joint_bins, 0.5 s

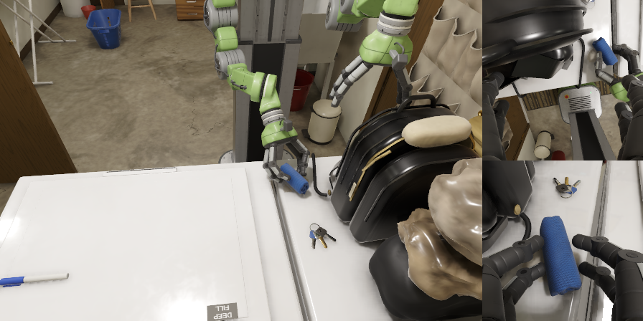R joints -13 -12 38 86 163 71 -112, 632 -61 24, 76 21 -61, 27 -96 -1, 30, tips 18 -28 145, 18 18 144, -18 27 144, -18 -26 145. L joints -12 49 64 8 109 160 -161, 634 80 260, 7 -2 -100, -21 -98 0, 126, tips 18 74 147, 18 -74 147, -18 -74 147, -18 74 147. Torso joints 734. Camera 1181 -275 655, -70 10 -71, 11 99 2

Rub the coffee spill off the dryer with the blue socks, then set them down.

126 114 131 141 126 130 129 31 128 128 128 128 128 128 128 128 128 128 128 128 128 127 131 127 127 129 127 255 128 128 128 128 128 128 128 128 128 128 128 128 128
